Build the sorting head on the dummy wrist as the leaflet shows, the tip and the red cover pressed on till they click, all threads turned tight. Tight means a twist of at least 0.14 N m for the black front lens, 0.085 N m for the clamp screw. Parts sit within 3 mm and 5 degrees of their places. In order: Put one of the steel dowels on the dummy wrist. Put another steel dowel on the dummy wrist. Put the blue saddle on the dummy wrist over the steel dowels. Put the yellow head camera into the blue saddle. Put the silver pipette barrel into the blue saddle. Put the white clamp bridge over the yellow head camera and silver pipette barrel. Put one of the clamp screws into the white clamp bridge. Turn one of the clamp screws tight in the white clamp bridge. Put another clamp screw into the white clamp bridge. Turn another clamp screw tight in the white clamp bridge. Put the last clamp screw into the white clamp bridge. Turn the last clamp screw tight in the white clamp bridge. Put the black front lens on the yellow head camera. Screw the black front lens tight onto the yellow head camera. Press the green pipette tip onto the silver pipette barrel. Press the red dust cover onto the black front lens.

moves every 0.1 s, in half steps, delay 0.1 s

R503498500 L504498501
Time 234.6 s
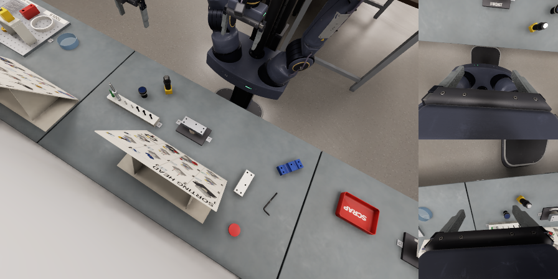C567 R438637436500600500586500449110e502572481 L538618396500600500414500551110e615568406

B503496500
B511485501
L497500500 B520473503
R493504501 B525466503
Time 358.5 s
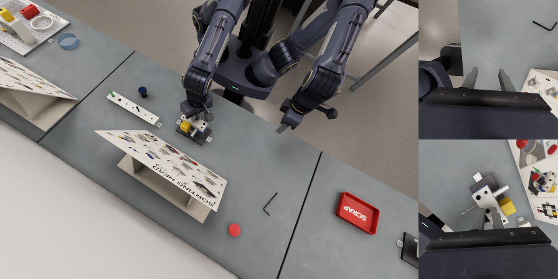C567 R503673346500600500430500428016e529589415 L582651331500600500450500413048e614570399

R500498503500378500500
R500498503500378500500
R499498501500380500500
R500498503500380500500
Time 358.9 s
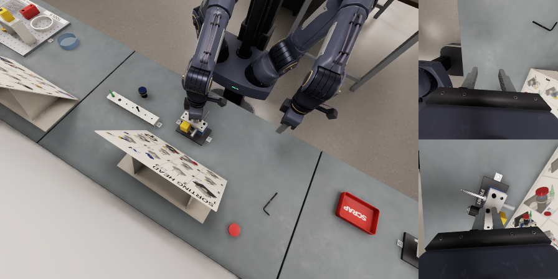C567 R503673346500600500502500400016e523586417 L582651331500600500450500413048e614570399

R500498503500378500500e463494503
R499500504500378500500
R500500503500378500500
R499498501499380499500
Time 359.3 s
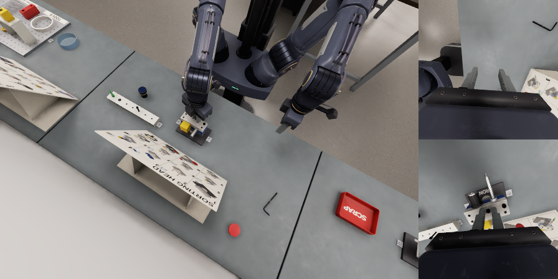C567 R503673346500600500586500449016e512584418 L582651331500600500450500413048e614570399

R499498501499380499500
R499498504500382500500
R500498503500380500500e470502499
R500498503499380501500
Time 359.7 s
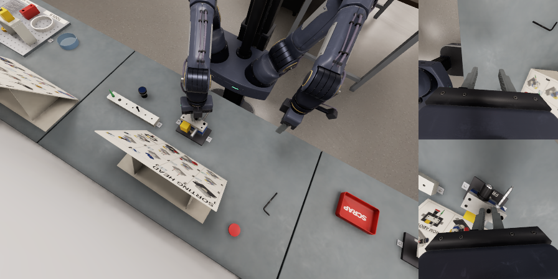C567 R503673346500600500597500525016e505584418 L582651331500600500450500413048e614570399

R500500503499380501500
R500500503500380500500
R499498501500378500500
R500498503500380500500
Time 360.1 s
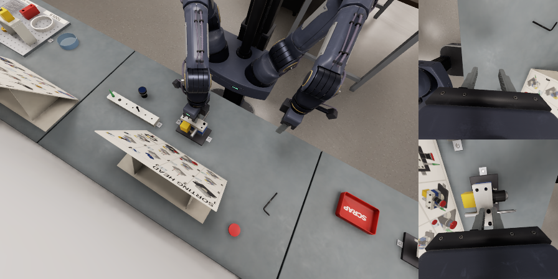C567 R503673346500600500531500595016e496585418 L582651331500600500450500413048e614570399

R500498503500380500500
R500498503500378500500
R500500503499380499500
R500500503499378499500
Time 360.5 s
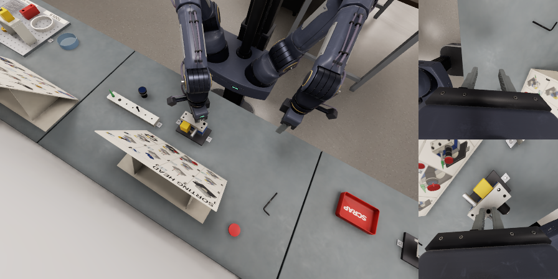C567 R503673346500600501454500589016e491587418 L582651331500600500450500413048e614570399

R499500504499382501500e476512499
R500498503499380501500
R500498503500384500484
R499498501500430500500
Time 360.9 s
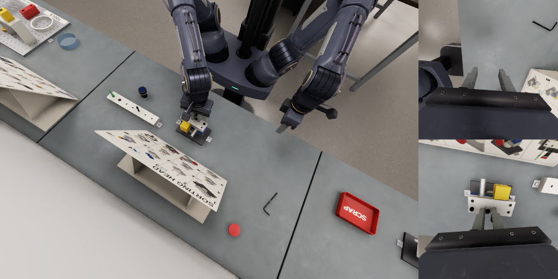C567 R503673346500600501401500510016e483591418 L582651331500600500450500413048e614570399

R499500501499476499500
hold
hold
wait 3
R497500503501550501500
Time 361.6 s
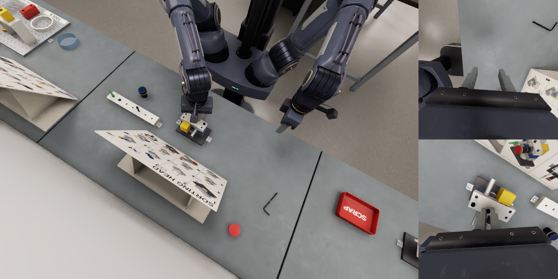C567 R504673346501600500400501499008e482591418 L582651331500600500450500413048e614570399

R497500503501600501500
R497500503500624500500
R497500503500624500500e535484501
R497500503501620501500
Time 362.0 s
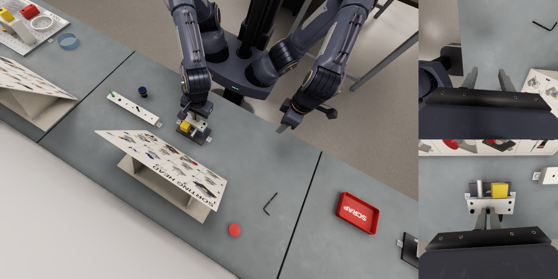C567 R504673346501600500416501555008e486589418 L582651331500600500450500413048e614570399

R499500501501622501500
R499500501500622500500
R499500501500620500500
R499500501500622500500
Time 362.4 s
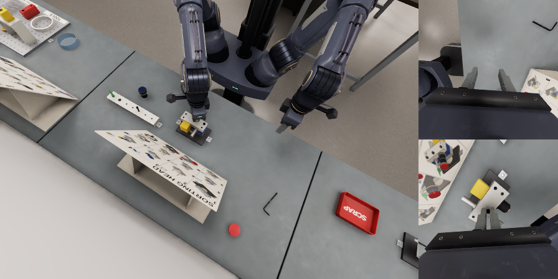C567 R503673346501600500502500600008e495586419 L582651331500600500450500413048e614570399

R499500501501620501500
R499500501501622501500
R499498501500620500500e542494497
R499498501499622501500
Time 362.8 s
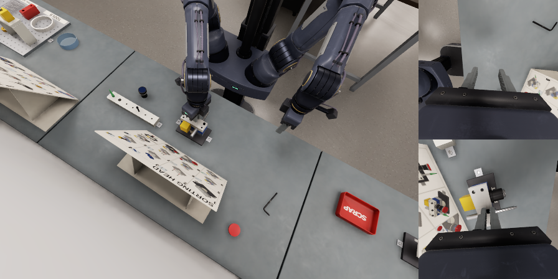C567 R503673346501600501572499570008e500585418 L582651331500600500450500413048e614570399

R499498501499622501500
R497500500500624500500
R497500500500622500500
R497498500500622500500
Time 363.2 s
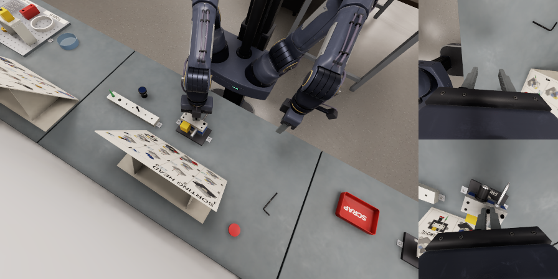C567 R504673346501600500597499476008e510584418 L582651331500600500450500413048e614570399

R497498500500620500500
R497498500500622500500
R497498500500620503500e547510493
R497500500500624503500
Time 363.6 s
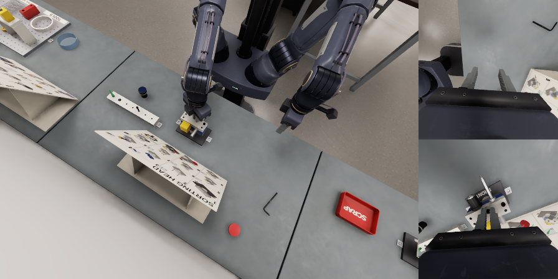C567 R504673346501600500543500410008e519585417 L582651331500600500450500413048e614570399

R496500501499624501500
R496500501499622501500
R496500501500618500500e544518490
R496500501500620500500
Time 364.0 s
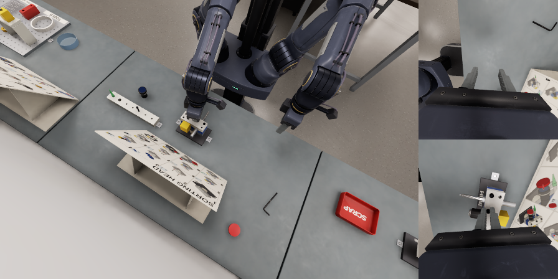C567 R504673346501600500455501411008e527588416 L582651331500600500450500413048e614570399

R497500503501622501500
R497500503501620501500
R497498503501614501510
R497498503499572501508
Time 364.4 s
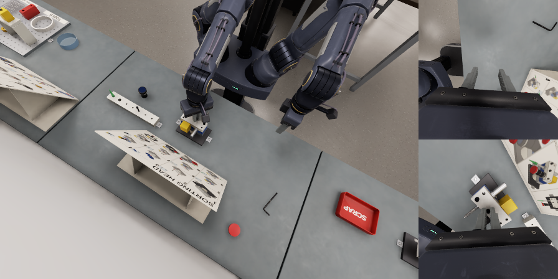C567 R504673346501600500402501478008e535592414 L582651331500600500450500413048e614570399

R497498503499528501500
hold
hold
hold
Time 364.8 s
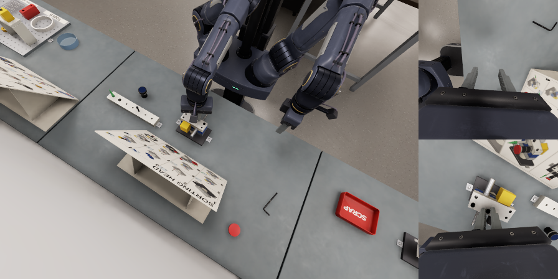C567 R503673346500600500400500501016e536593414 L582651331500600500450500413048e614570399

hold
hold
R501500501500450500500
R500500503500400500500
R500498503500378500500e468482507
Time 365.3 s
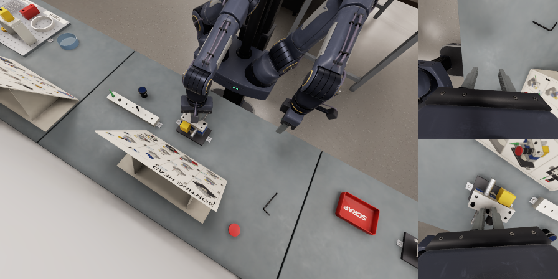C567 R504673346500600500403500476016e533591414 L582651331500600500450500413048e614570399

R500498503499380501500
R500498503499378501500
R497498503500378500500
R499498501500380500500
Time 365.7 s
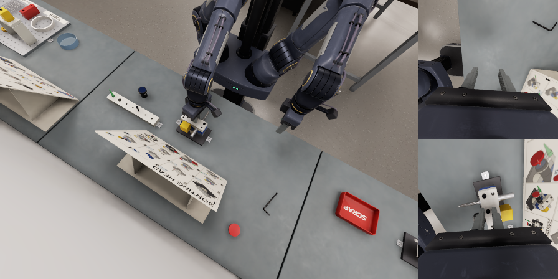C567 R503673346500600500458500409016e525587416 L582651331500600500450500413048e614570399

R499498501500378500500
R500498503500380500500
R500500503500380500500e465494504
R500498503500380500500
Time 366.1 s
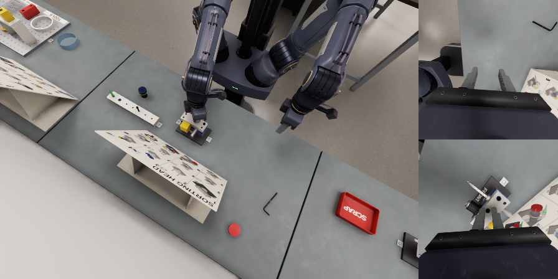C567 R503673346500600500535500406016e518585417 L582651331500600500450500413048e614570399

R499498504500378500500
R499498504499378499500
R500500503500380500500
R499498501499380501500
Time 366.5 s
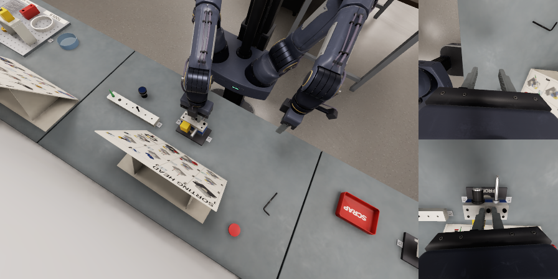C567 R503673346500600500598500480016e508584418 L582651331500600500450500413048e614570399

R500498503500380500500e467502502
R500500503500380500500
R500498503500380500500
R500498503500380500500
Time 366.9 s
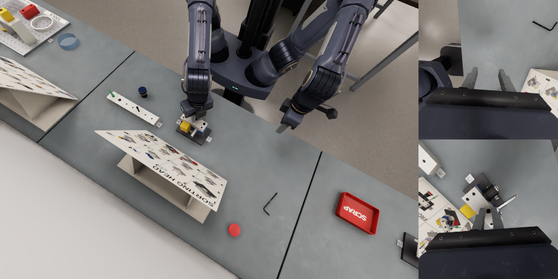C567 R504673346500600500577500564016e500585418 L582651331500600500450500413048e614570399

R500498503499378499500
R500500503499378499500
R499500504499380501500
R500500503499380501500e475510497
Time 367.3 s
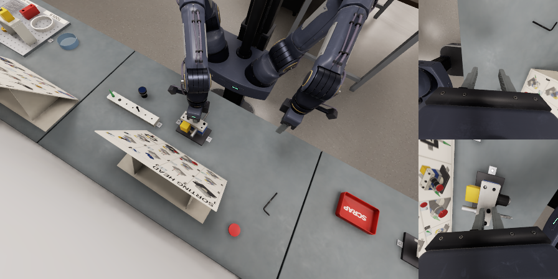C567 R503673346501600500509500600016e494586418 L582651331500600500450500413048e614570399

R500498503500378500500
R499498501500376500500
R499498501500380500500
R500500503500378500500
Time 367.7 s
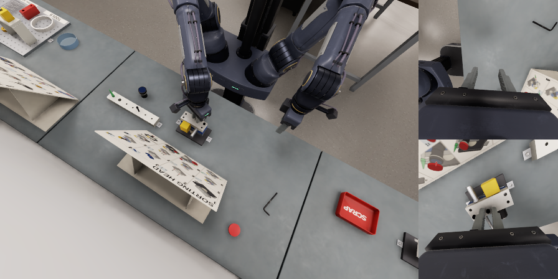C567 R503673346500600500421500561016e486589418 L582651331500600500450500413048e614570399

R500500503499386499484
R500498503499428499500
R500498503500474500500
hold
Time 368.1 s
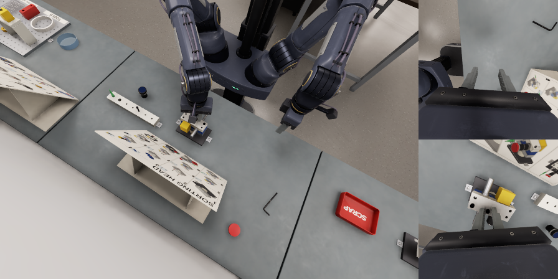C567 R503673346500600500400500502016e482591418 L582651331500600500450500413048e614570399

hold
hold
hold
hold
R499498501500548500500
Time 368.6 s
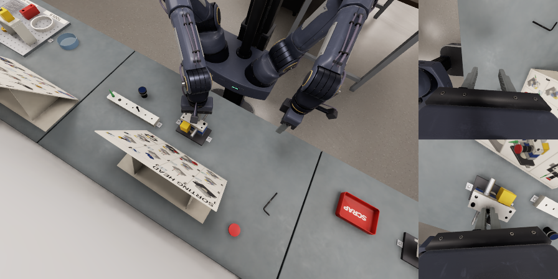C567 R504673346500600501400500500008e482591417 L582651331500600500450500413048e614570399

R499498501500596500500
R499498501499616501500e534482503
R499498501499616501500
R499498501500620500500
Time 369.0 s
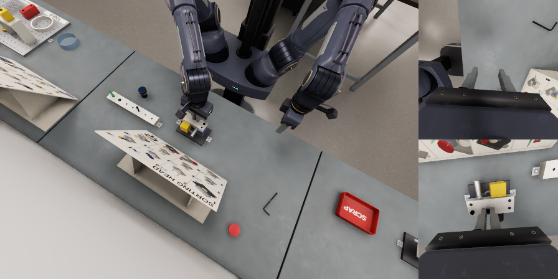C567 R504673346500600500429500570008e488588418 L582651331500600500450500413048e614570399

R499498501500616500500
R499498501500616500500
R499498501501616501500
R499498501501616501500
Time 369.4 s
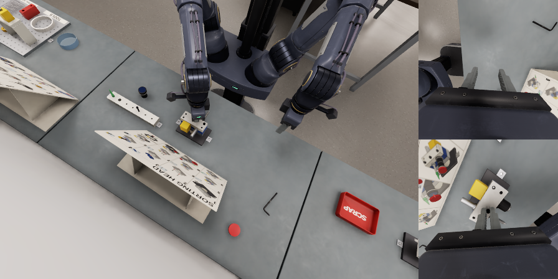C567 R504673346501600500507500600008e494586418 L582651331500600500450500413048e614570399

R499498501500616500500
R499498501499616501500e540494500
R499498501500620500500
R499498501500618500500
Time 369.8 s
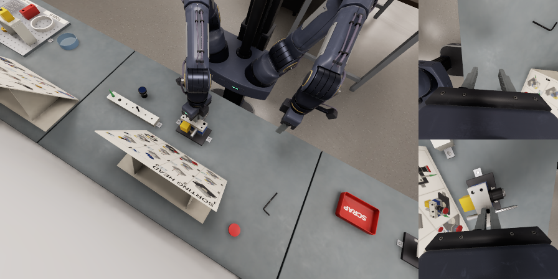C567 R504673346501600500580499559008e502585418 L582651331500600500450500413048e614570399

R499498501500618500500
R499498501500618500500
R499498501500616500500
R499498501500618500500e544502493
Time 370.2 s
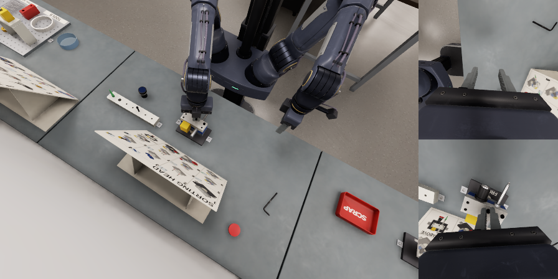C567 R504673346501600500597499476008e509584418 L582651331500600500450500413048e614570399

R499498501501616501500
R499498501501616501500
R499498501500618500500
R499498501499618501500
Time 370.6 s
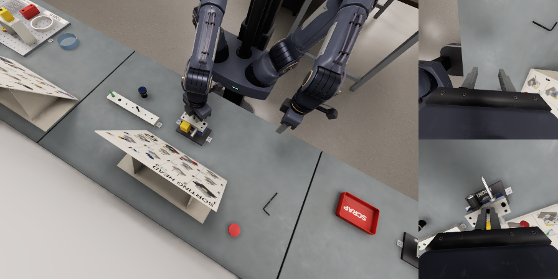C567 R504673346500600501555500416008e516585417 L582651331500600500450500413048e614570399

R499500501499618501500
R499498501500618500500
R499498501500618500500e542516491
R499498501500618500500
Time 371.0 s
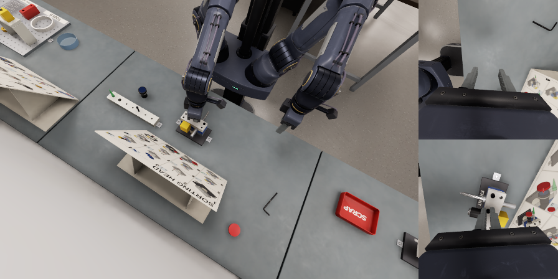C567 R504674346501600501460501408008e526587416 L582651331500600500450500413048e614570399

R499500501499616501500
R499500501499616501500
R499500501500610500500
R499498501500582500500
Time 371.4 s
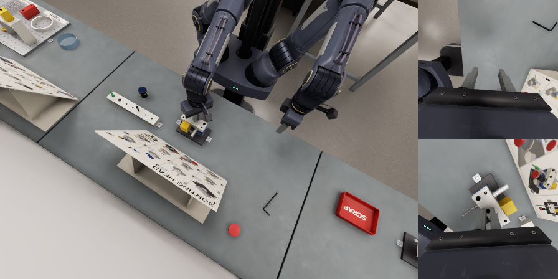C567 R504674346501600500405501469008e533591414 L582651331500600500450500413048e614570399

R499498501500548500500e521514493
R499498501500530500500
R499498501499528501500
R499498501499528501500
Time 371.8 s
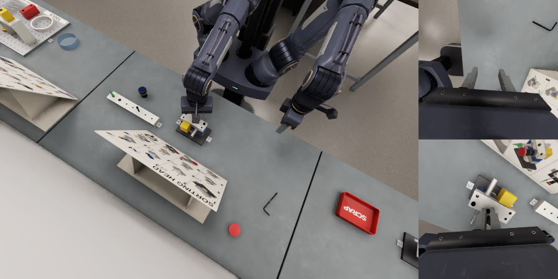C567 R504674346500600500400500498008e537593414 L582651331500600500450500413048e614570399

R499498501500528500500
R499498501500526500500
R499498501500526500500
R499498501500520500500
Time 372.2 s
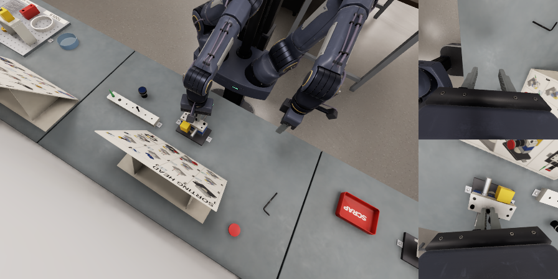C567 R504674346500600500402500518008e538594413 L582651331500600500450500413048e614570399

R499498501500514500500
R499498501500510500500
R499498501499508501500
R500498503500498500500
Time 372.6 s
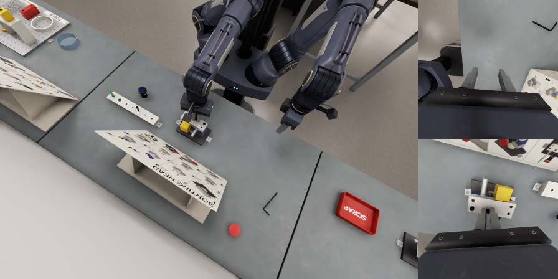C567 R504674346500600501403500526008e539595413 L582651331500600500450500413048e614570399

hold
hold
hold
hold
R500498503500512500500
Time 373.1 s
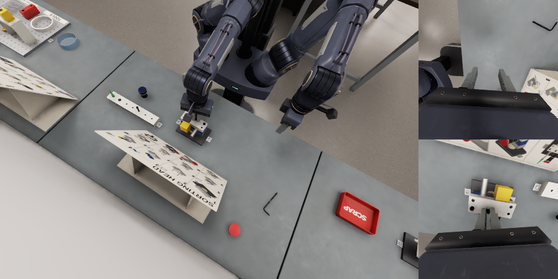C567 R504674346500600501403500525008e539595413 L582651331500600500450500413048e614570399

R500498503500522500500
R500498503500518500500
hold
hold
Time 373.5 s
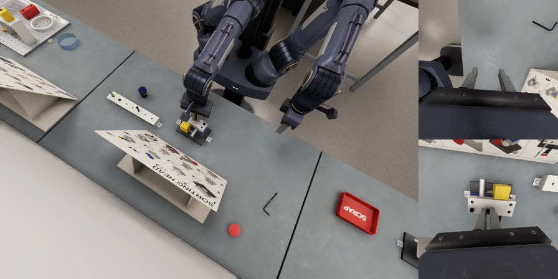C567 R504674346500600501406500535008e539595413 L582651331500600500450500413048e614570399

R500498503499500499510
R500498503499500499508
hold
hold
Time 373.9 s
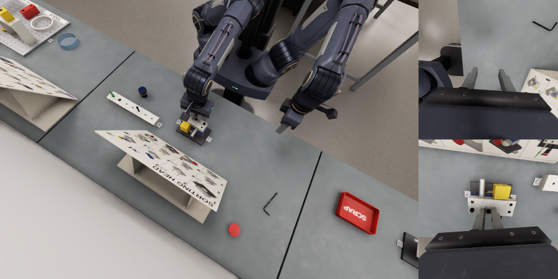C567 R504673346501600500406500535018e539595413 L582651331500600500450500413048e614570399

R497496503
R497484503
R496470504500494500508
R486466506500476500500
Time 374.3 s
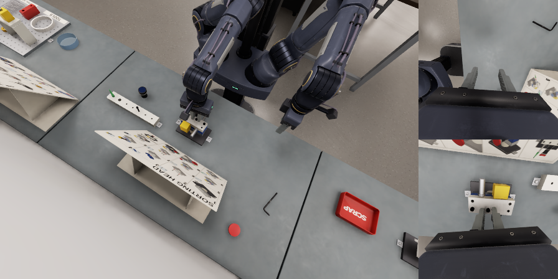C567 R503670346501600500406500533016e539594414 L582651331500600500450500413048e614570399

R473472510500454500500
R459482513500430500500
R449488517500412500500
R445492519499406499500
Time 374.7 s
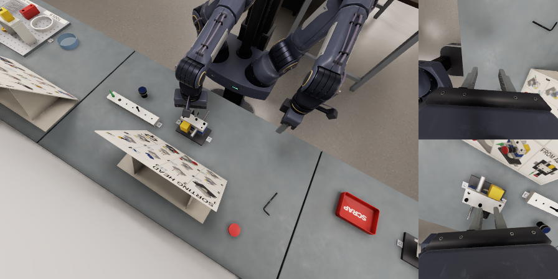C567 R495666348500600501401501486024e530589415 L582651331500600500450500413048e614570399

R445496519499402499500e446480509
R444500520500398500500
R444500520500398500500
R442500519499400499500
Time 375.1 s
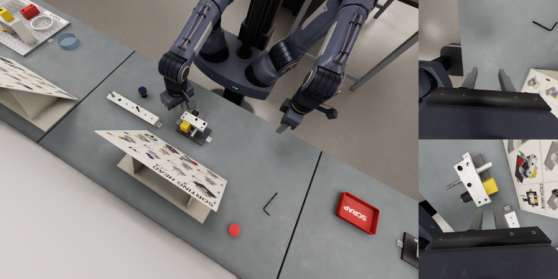C567 R483666351501600501437501423024e518585418 L582651331500600500450500413048e614570399

R442502519497398500500
R445504519499398501500
R445502519500398500500
R444504517500400500500
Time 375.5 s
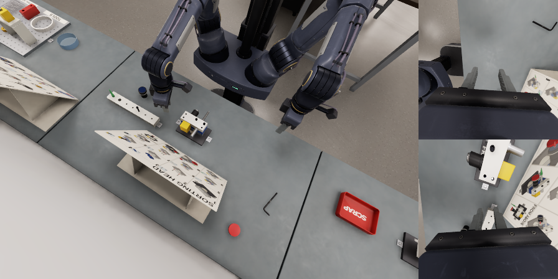C567 R471667355501600501507501400024e505582421 L582651331500600500450500413048e614570399

R444504517500400500500e449502509
R442506519499398501500e451502510
R444506520500396500500e449504512
R444508520500396500500
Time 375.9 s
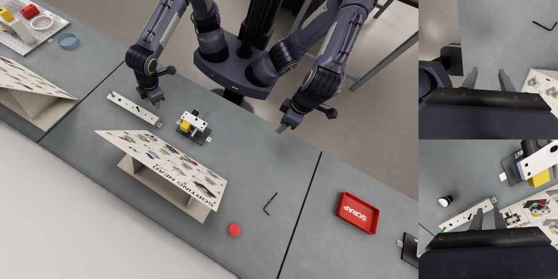C567 R459668358500600501573501432024e493583423 L582651331500600500450500413048e614570399

R445508519500400500500
R442510519499398501500
R446514517499402501500
R448518516500404500500
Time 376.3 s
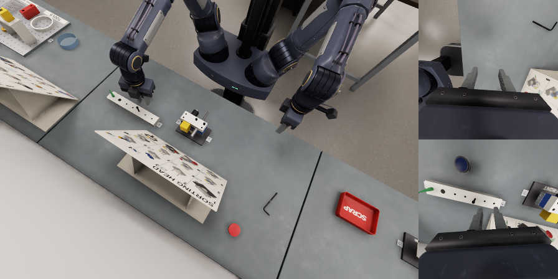C567 R447671361500600500600500499024e482584426 L582651331500600500450500413048e614570399

R452522514500412500500
R465530513500434500500
R479534510499460501500
R490528504499480501500
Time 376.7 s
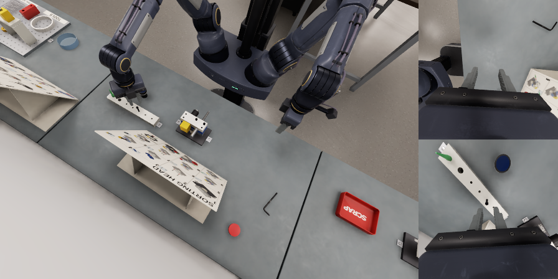C567 R439676363500600500589500545024e476587427 L581651331500600500450500413048e614570399

R497518503
R500510503
R500504503500500500500
hold
